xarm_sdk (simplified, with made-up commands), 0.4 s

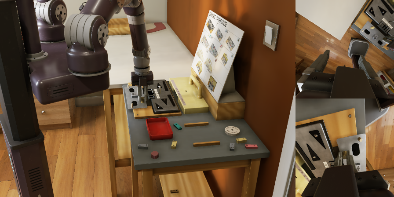R 391 66 42, 0 0 -100, -91 42 0, 15. L 335 361 279, 0 0 -100, 0 -100 0, 94. Base. Camera -260 -1066 688, 46 77 -45, 85 -52 -1
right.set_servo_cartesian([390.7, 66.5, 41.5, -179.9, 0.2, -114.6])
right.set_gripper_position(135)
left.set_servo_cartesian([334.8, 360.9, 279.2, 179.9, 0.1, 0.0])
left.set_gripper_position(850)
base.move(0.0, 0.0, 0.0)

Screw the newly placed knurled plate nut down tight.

right.set_servo_cartesian([391.0, 66.5, 41.7, -180.0, 0.1, -123.4])
right.set_gripper_position(71)
left.set_servo_cartesian([334.7, 361.1, 279.2, 179.9, 0.1, 0.0])
base.move(0.1, 0.0, 0.0)
